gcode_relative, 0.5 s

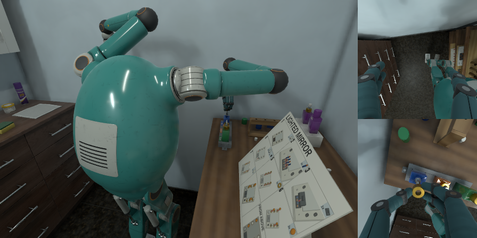R 445 -289 132, -1 0 -100, -86 -51 1, 16, tips 0 -17 145, 12 16 146, -12 17 146. L 283 330 319, 0 0 -100, 0 -100 0, 126, tips 0 75 145, 12 -74 147, -12 -74 147. Base. Camera -564 -470 559, 81 38 -45, 42 -91 -3

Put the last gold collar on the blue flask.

T1 G91 G1 X3.6 Y-6.7 Z-2.7 A0.0 B0.0 C0.0 S1.9
